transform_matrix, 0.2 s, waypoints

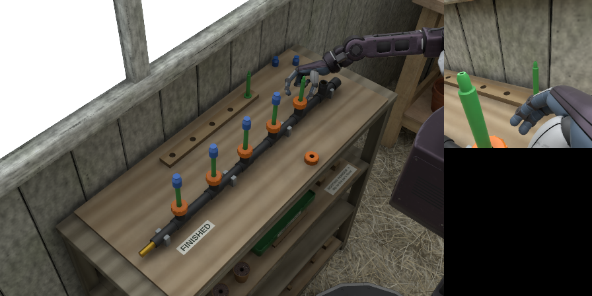R 513 -144 975, -14 69 -71, 98 19 0, 44, tips 10 8 104, 20 65 105, 5 65 105, -8 34 55, -18 33 50. Base. Camera -67 816 1960, 45 -50 -74, -74 -67 1
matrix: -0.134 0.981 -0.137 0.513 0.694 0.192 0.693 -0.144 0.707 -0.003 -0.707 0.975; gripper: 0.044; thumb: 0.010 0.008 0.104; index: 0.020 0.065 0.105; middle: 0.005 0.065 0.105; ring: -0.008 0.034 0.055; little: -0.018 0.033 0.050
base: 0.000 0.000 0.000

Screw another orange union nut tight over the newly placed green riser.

matrix: -0.135 0.982 -0.134 0.508 0.694 0.190 0.694 -0.126 0.707 0.000 -0.707 0.975; gripper: 0.033; thumb: 0.013 0.014 0.104
